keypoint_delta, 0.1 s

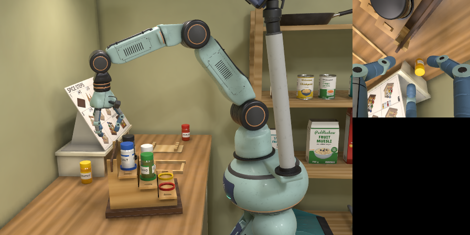R -270 354 1327, -1 99 10, -98 2 -22, 61, tips 0 -38 147, 34 19 147, -33 19 147. Base. Camera 1445, -1 23 97, 100 3 0

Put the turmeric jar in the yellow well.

R458537525499497508508501507t500500500i500500500m500500500 B500500500
